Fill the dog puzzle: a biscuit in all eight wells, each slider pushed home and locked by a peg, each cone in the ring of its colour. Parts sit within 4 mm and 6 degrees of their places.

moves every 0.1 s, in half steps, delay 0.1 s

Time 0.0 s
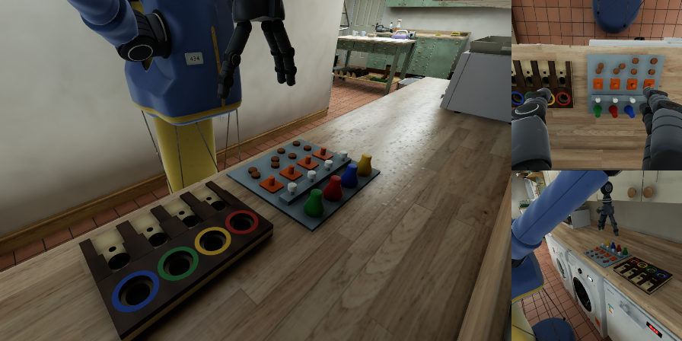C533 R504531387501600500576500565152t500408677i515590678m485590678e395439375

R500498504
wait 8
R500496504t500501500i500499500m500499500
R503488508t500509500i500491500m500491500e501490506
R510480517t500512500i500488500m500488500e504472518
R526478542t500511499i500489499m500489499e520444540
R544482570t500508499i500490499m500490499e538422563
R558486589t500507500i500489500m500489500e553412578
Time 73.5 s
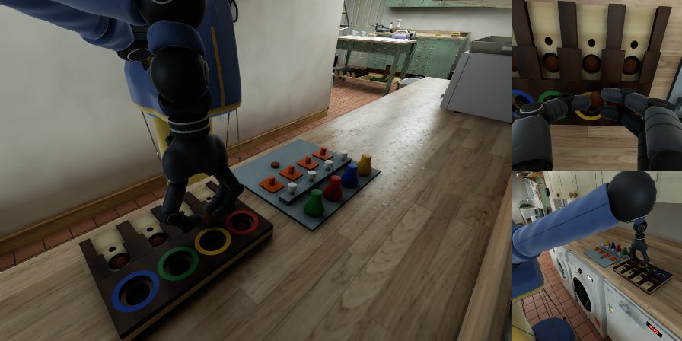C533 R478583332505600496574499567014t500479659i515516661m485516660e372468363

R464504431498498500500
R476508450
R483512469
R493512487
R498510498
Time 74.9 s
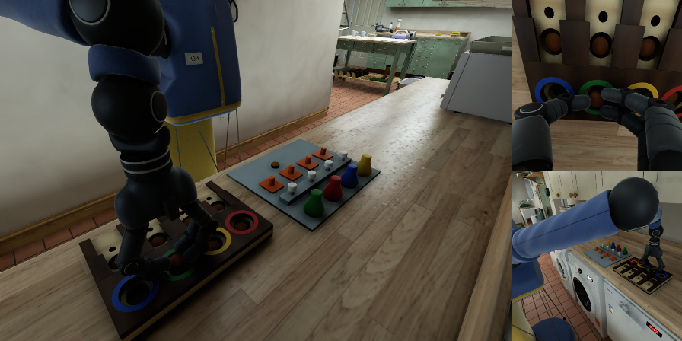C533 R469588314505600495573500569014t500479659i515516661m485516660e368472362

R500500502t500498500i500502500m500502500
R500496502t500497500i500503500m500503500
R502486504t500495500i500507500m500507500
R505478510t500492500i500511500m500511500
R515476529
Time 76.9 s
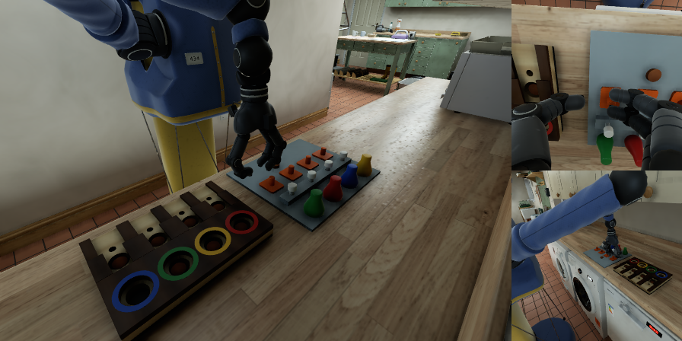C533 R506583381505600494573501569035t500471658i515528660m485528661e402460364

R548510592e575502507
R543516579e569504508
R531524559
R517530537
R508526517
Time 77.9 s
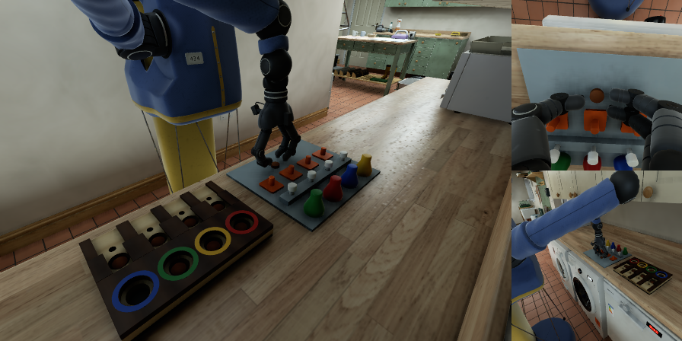C533 R518591405505600495573500569035t500471658i515528660m485528661e424463365

hold
R500506502t500505500i500495500m500494499
R500514502
R500516502
R500510502t500503500i500495500m500495500
Ri500495500m500495500
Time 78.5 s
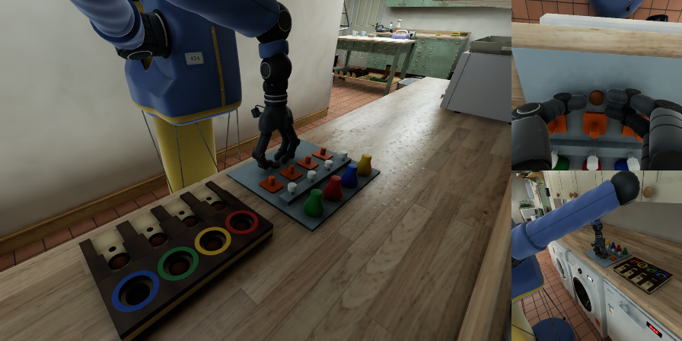C533 R518594404505600495573500569026t500475658i515524660m485523660e425464365

Rt500502500i500495500
Rt500503500i500495500m500495500
Rt500504500i500495500m500495500
Rt500504500i500495500m500495500
R500494502t500499500i500499500m500499500
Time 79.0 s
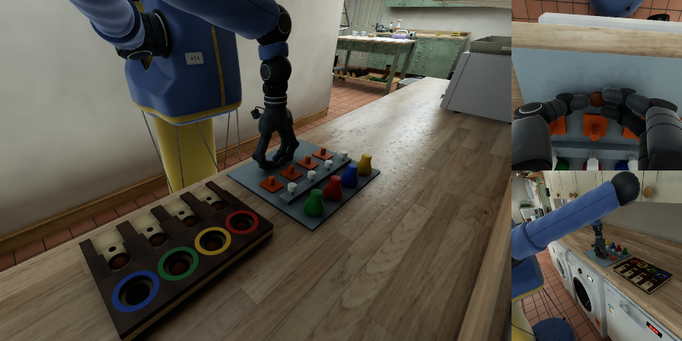C533 R518594404505600495573500569016t500479659i515517660m485516660e425465365

R498482502t500502498i500498498m500498498
R496466496t500505497i500496497m500496497e484482505
R482452475t500508496i500495497m500495497e458474504
R467448449e432478498
R451460424t500509496i500493497m500493497e413494490
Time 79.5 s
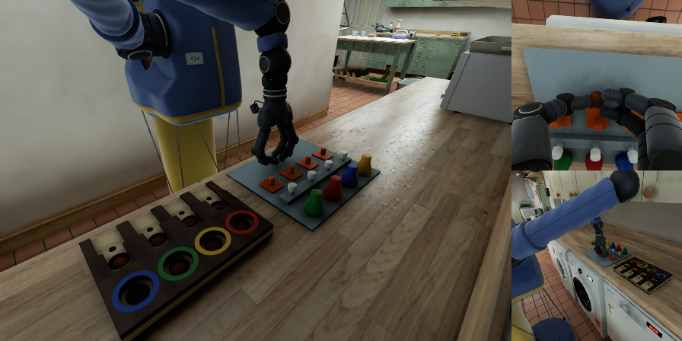C533 R517589402505600495573500569015t500479659i515516660m485515660e420461366

R444476411e408506486
R441488405e411514488
R441496403e415516489
R442498407e421518493
R439496405e423518495
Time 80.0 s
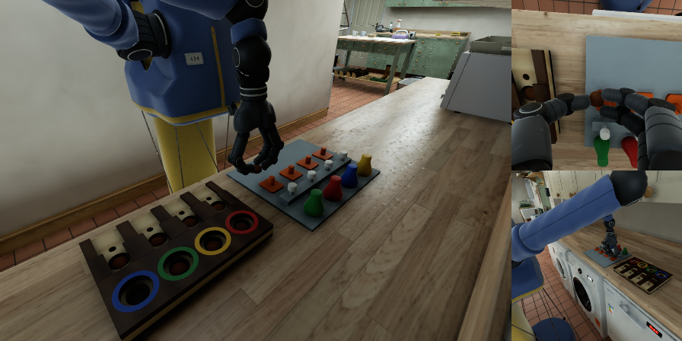C533 R503583379505600495572499569014t500479659i515516660m485515660e397461363

R439496405e427520496
R439496403e434520498
R439498403e440520499
R441498403e444518501
R441496405e450518500
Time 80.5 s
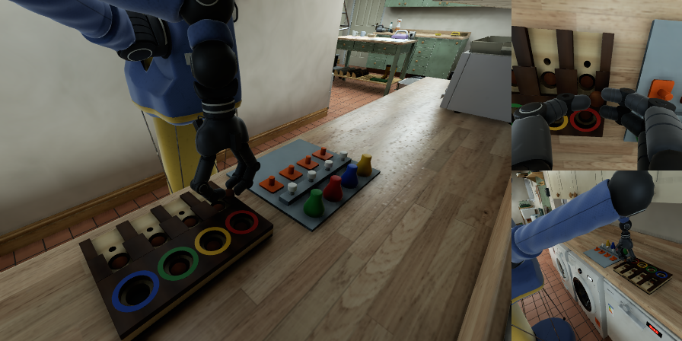C533 R487583352505600495573500569014t500479659i515516660m485515660e378466362

R439496405e454518502
R439496405e462516501
R439498403e468516501
R441496405500500500500e474514500
R444498407e480516500
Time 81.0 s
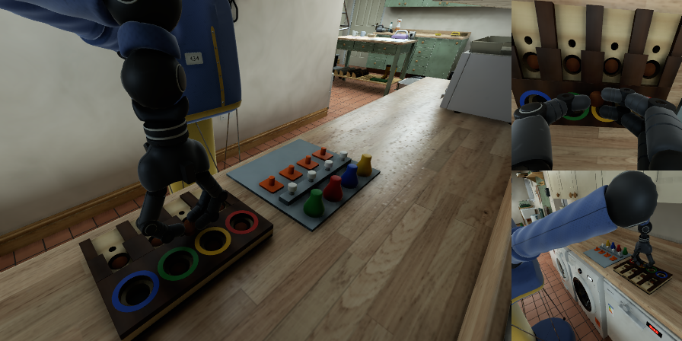C533 R471583326505600495573500569014t500479659i515516660m485515660e366469363

R448500414e486514499
R453504426
R465508445
R479512464
R490512483
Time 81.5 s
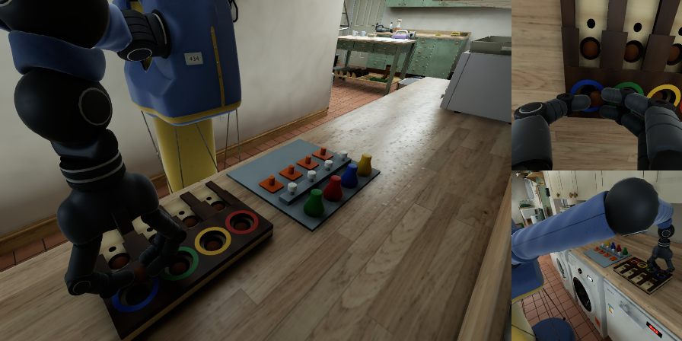C533 R458585304505600496573499569014t500479659i515516660m485515660e362472363

R498510496
R500504504
R500500504
hold
hold
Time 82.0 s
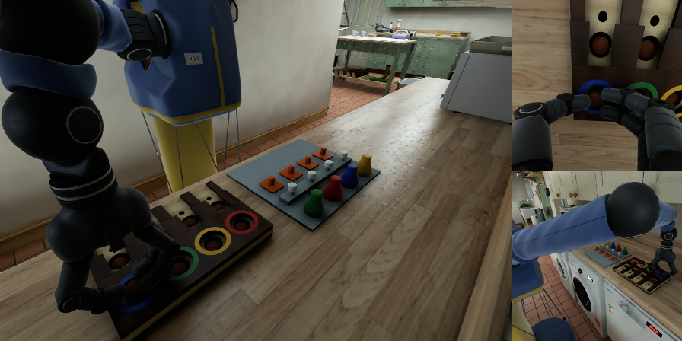C533 R456588302505600495573500569014t500479659i515516660m485515660e362474363

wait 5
R500494504
hold
hold
hold
R500498502t500505498i500497499m500497499
R500500502t500501500i500499500m500499500
Rt500498500i500502500m500502500
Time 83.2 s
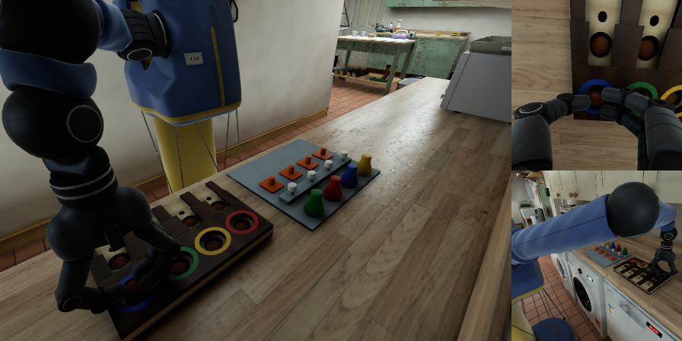C533 R456587302505600495573500569014t500479659i515516660m485516660e362474363

Rt500497500i500503500m500503500
R500486504t500496500i500504500m500504500
R501476510t500499500i500504500m500504500
R511472529
R521476554e500488504
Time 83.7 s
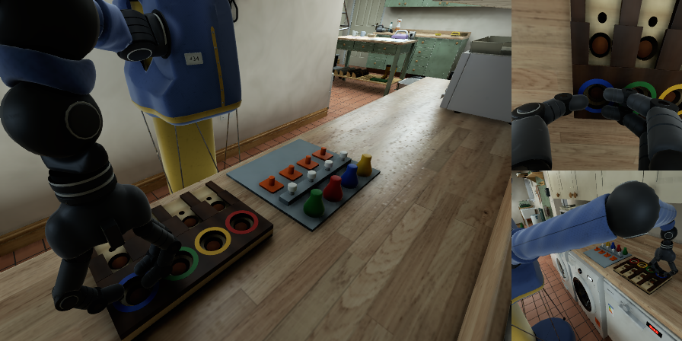C533 R456586302505600495573500569021t500476659i515520660m485519660e361473363

R533482579502500500500t500501499e502488504
R538486595e504492502
R541492601504500500500e508496499
R543496603506500499500t500501500
R545498602
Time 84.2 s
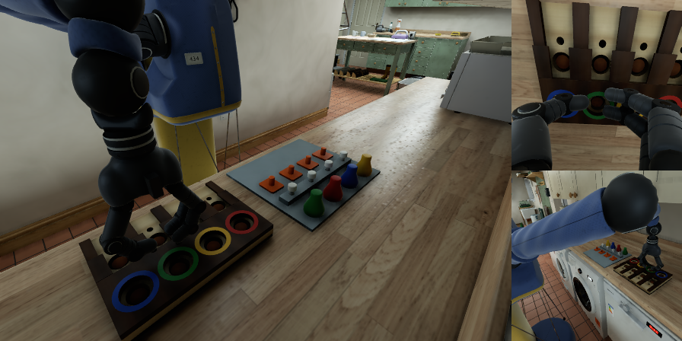C533 R464582322505600496573499569022t500477658i515521660m485521660e361470364

R549498600506500499500
R555498598e538490495
R560496593506500499500
R566496589506498499500
R572498586506498499500e561496491
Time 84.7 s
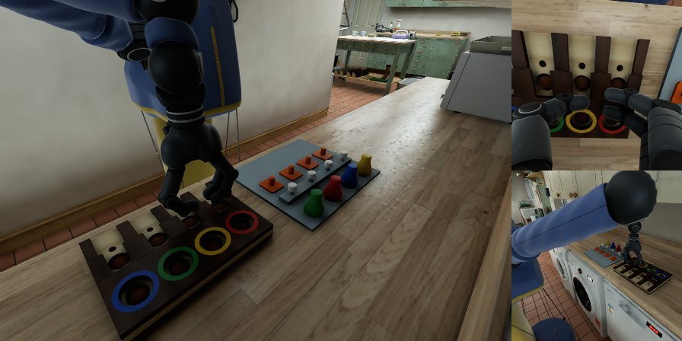C533 R478582347505600499573497568021t500478658i515521660m485521660e369467363

R577498580506500499500e572492492
R581496573506500499500e576492493
R585498571e580496495
R580500567504500498500e578500497
R574502560504500498500e570502498
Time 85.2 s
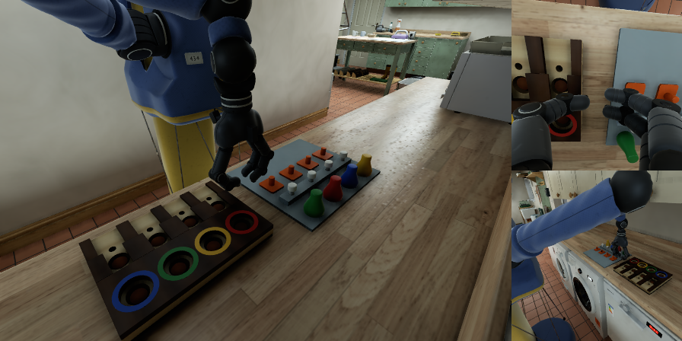C533 R498582367505600503572494569021t500478658i515521660m485521660e389464362

R563504551
R546510538
R530512525
R515514515
R505512508
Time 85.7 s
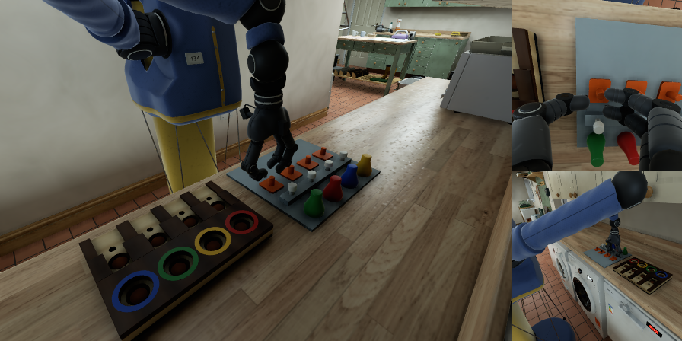C533 R513585379505600505573493568021t500478658i515521660m485521660e404464362

hold
hold
hold
R500498502
hold
hold
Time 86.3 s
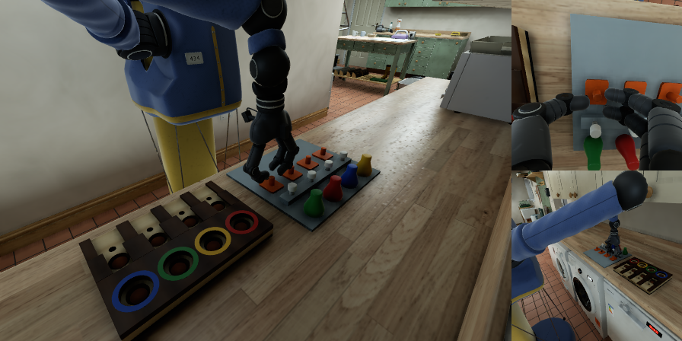C533 R513587379506600505572492569021t500478658i515521660m485521660e405466361

hold
R500506502t500505500i500495500m500495500
R500516502
R500522502i500495500m500495500
R500520502t500503500i500495500m500495500
R498512502t500503500i500495500m500495500
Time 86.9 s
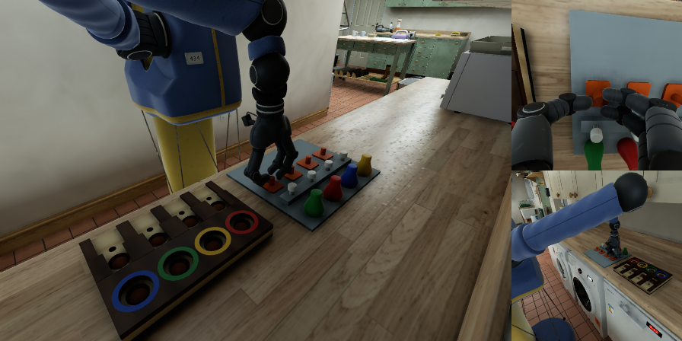C533 R513590379506600505572492569012t500482658i515517660m485516660e406468361

R498504504t500503500i500495500m500495500e502502500
R500500504500500500500t500504500i500495500m500495500
R500494504t500499500i500495500m500495500
R500482502t500500499i500499499m500499499
R494466503t500502498i500498498m500498498
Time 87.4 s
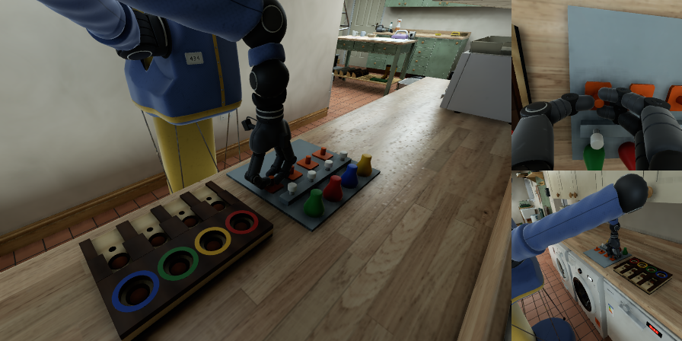C533 R513592379506600505572492569003t500485659i515511661m485510661e406468361

R476448502t500505497i500498497m500498497
R454436500i500497498m500497498
R426444499t500505498i500496498m500496498e418482507
R403464496i500497499e400490507
R393482495e390506506
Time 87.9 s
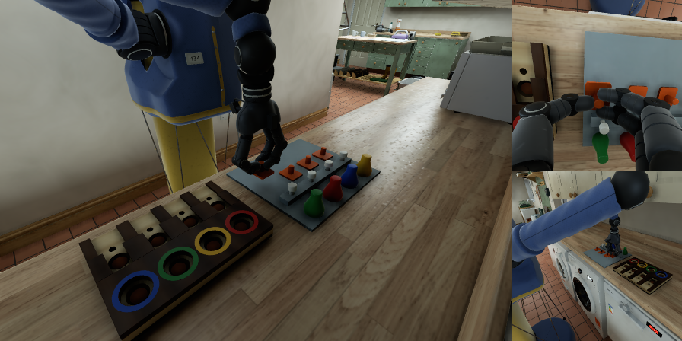C533 R504580379506600505572492569002t500486658i515510659m485510659e394463362

R391492495e388516506
R389502496e388526508
R391506497e391528512
R402512499e401532513
R413522498e415540510
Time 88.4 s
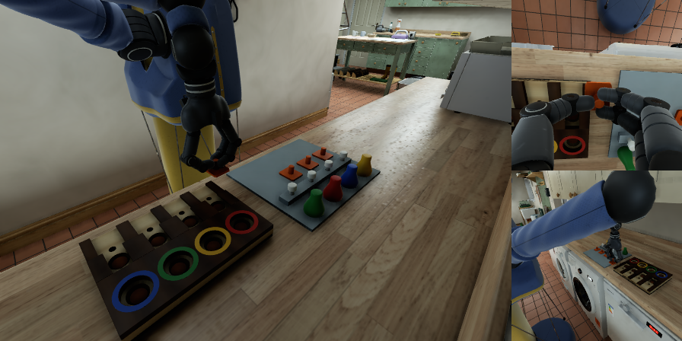C533 R475579377507600505572492569001t500486658i515510660m485509659e364467365

R440532499e444536505
R464536501
R484526501500500502500
R494514501
R498506502
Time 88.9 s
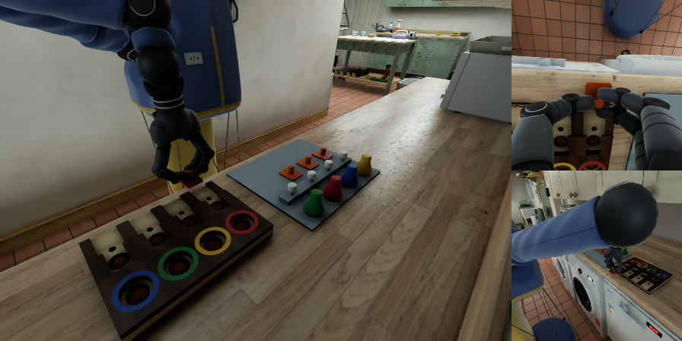C533 R461586376506600505572492569001t500486658i515510660m485509659e350474366

R500500504
hold
hold
hold
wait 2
R508498495
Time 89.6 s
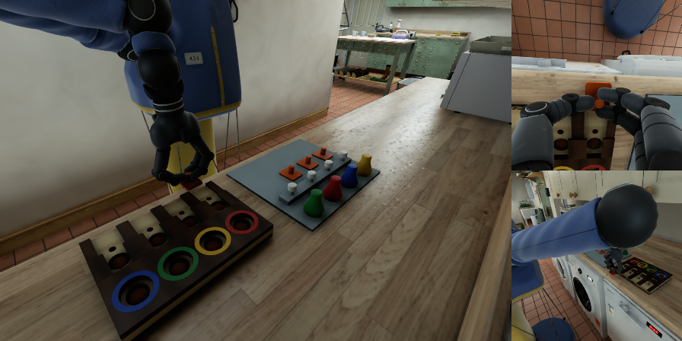C533 R460587376506600505572492568001t500486658i515510660m485509659e350475366

R515498489
R524498480
R530500473
R533500467e532494493
R535500465e534494493
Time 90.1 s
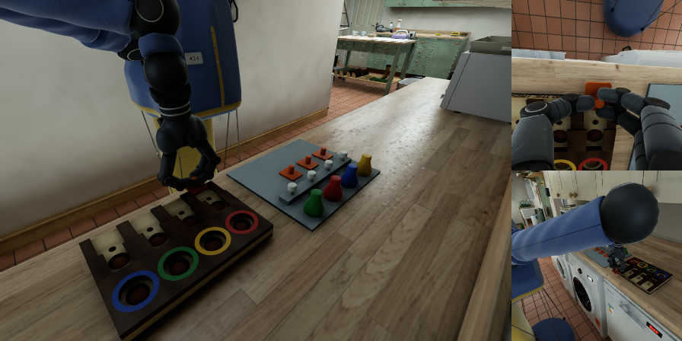C533 R466588370506600506572492569001t500486658i515510660m485509659e355474364

R537500465e531498491
R537500465e533500491
R537498463e533500491
R535498465e536498493
R535498467
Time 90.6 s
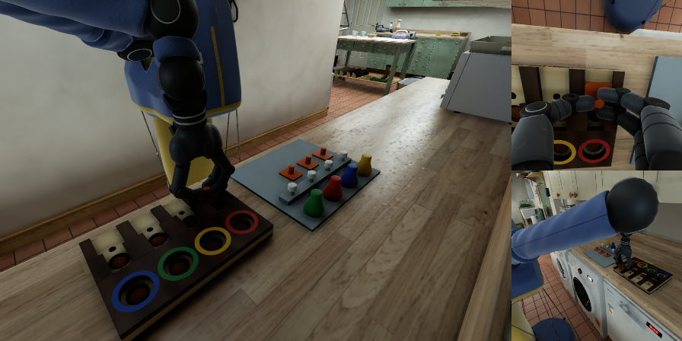C533 R475588360506600506572492569001t500486658i515510660m485509659e365472362

R531498469
R522498478
R513498489
R506498497
hold
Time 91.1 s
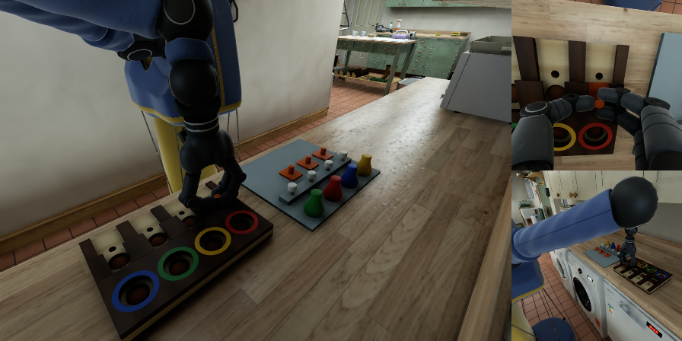C533 R481588354506600506572492569001t500486658i515510660m485509659e372471361

hold
R500498504t500503499m500498499
Rt500498500i500503500m500504500
Rt500493501i500509500m500510500
R500496504t500491501i500511501m500512501
R500484504i500510501m500511501
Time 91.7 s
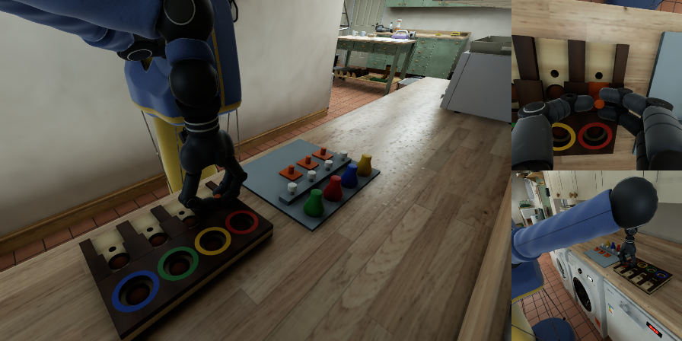C533 R481588354506600505572492569010t500482658i515515659m485514659e372471361

R500470504i500505500m500505501
R507464509t500499500i500501500
R516468519
R539476537e538482501
R563484555e562480499
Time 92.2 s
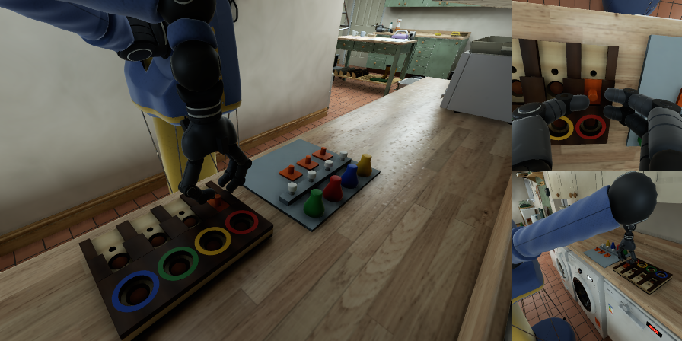C533 R484582356506600505572492568022t500477659i515521660m485522660e372469362

R578490567e574486496
R583494573e582490497
R585496573e584492499
R585496575e588494500
R583498573e587498502
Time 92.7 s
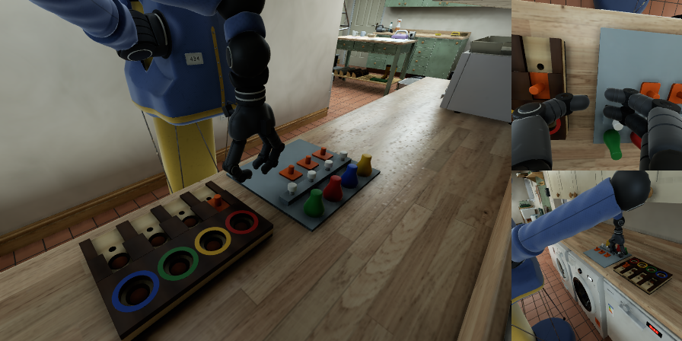C533 R505581373505600505572493569022t500477659i515521660m485522660e393464362

R585500573e589500504
R578504567e585504507
R568508560e575508507
R550518546e556516503
R535524531e540518500
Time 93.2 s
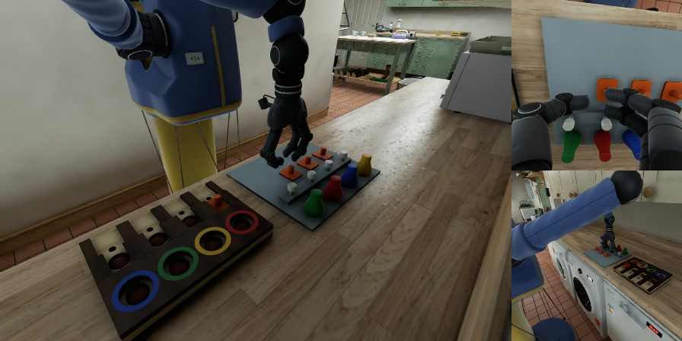C533 R524583390505600505572493569022t500477659i515521660m485522660e416462364

R518520517e520518496
R505514508
R498504502
R498500502
hold
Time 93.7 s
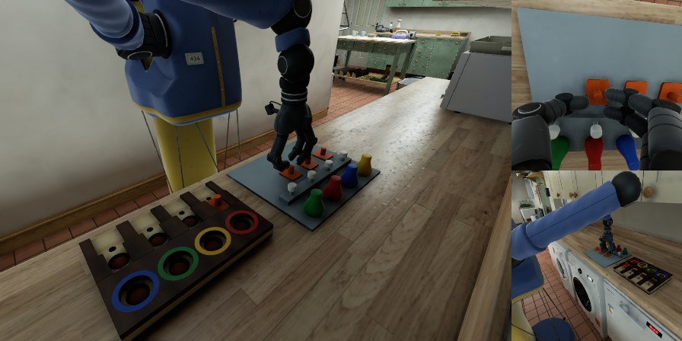C533 R528587393506600506572492569022t500477659i515521660m485522660e422465364

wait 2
R500508502t500506500i500495500m500495500
R500518502
R500522502i500495500m500495500
R500518502t500503500i500495500m500495500
R500512504t500503500i500495500m500495500
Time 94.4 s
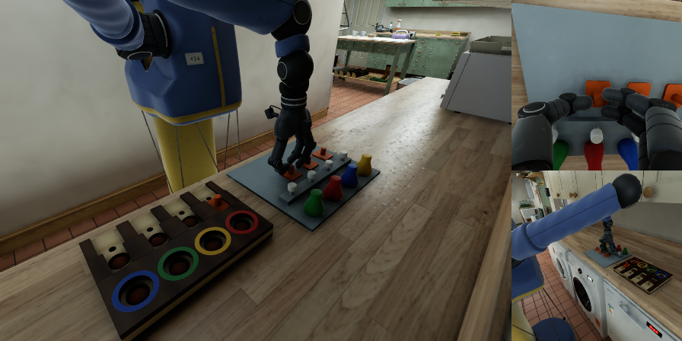C533 R528590393506600506572492569012t500483659i515517660m485517660e422467363

R500504504t500503500i500495500m500495500
Rt500504500i500495500m500495500
R500496502t500499500i500495500m500499500
R500484502t500500499i500499499m500499499
R496468500t500502498i500499498m500498498
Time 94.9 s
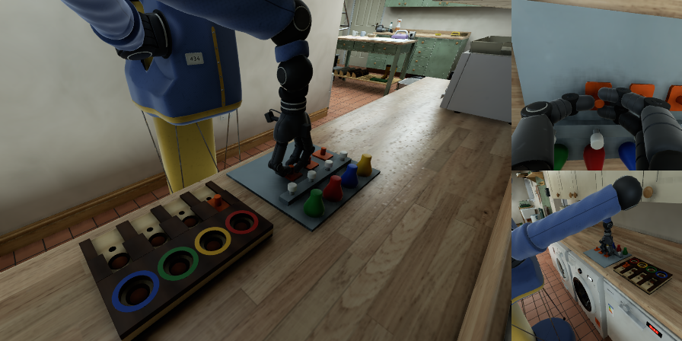C533 R528592393506600506572492569003t500485659i515511661m485512661e423469363

R480448496t500504498i500498498m500497498e470472505
R459436490i500498499
R432444480m500497499
R411464472i500497499e405490494
R401480465t500504498m500496498e397498495
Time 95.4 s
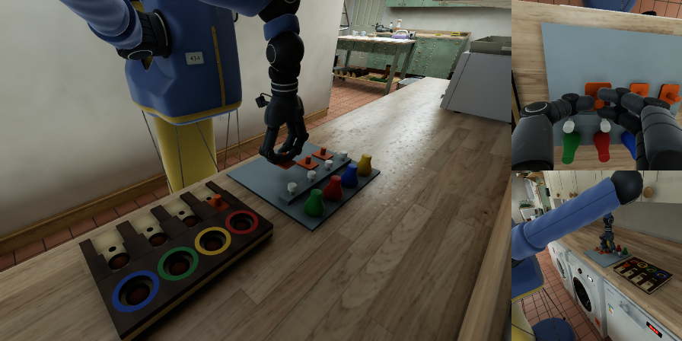C533 R520580390506600505572492568002t500486658i515510660m485511660e411462363

R399490465e395508495
R397496465e393518495
R399498467t500504498i500497498m500496498e394518499
R397498465e394520503
R399498467e396524507
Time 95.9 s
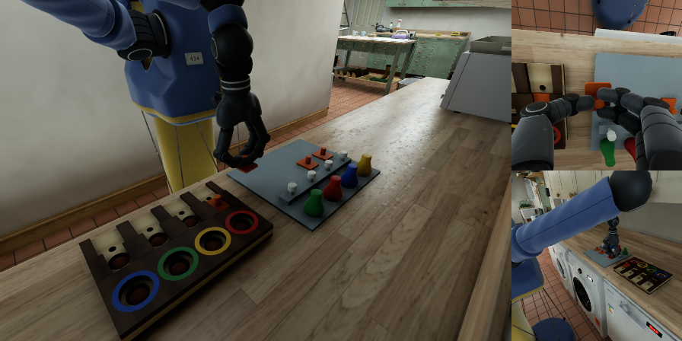C533 R493578380507600506572491569001t500486658i515510660m485511660e382464363

R399496467e395526511
R399498467e397530515
R399500465e395536517
R401506467e401540519
R411514470e415538519
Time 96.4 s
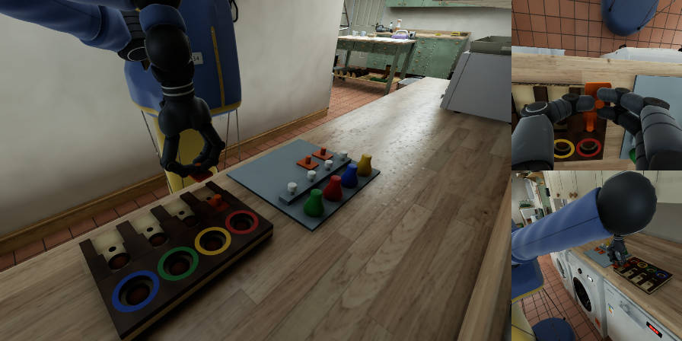C533 R466578370507600505572491569001t500486658i515509659m485511660e353471366

R421524475
R446530483
R467532489
R486526497
R498514500
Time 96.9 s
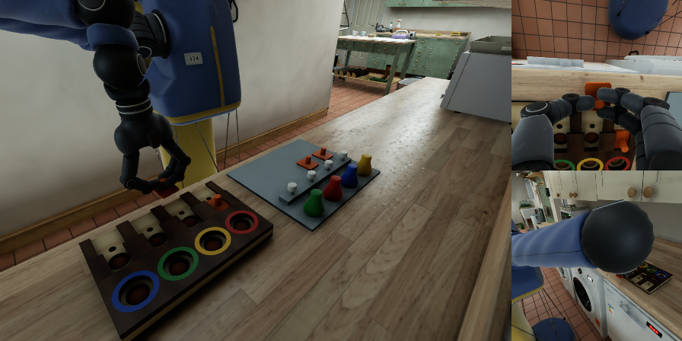C533 R448585363506600506572492568001t500486658i515509659m485511660e337480370

R500506504
hold
hold
R500496502
hold
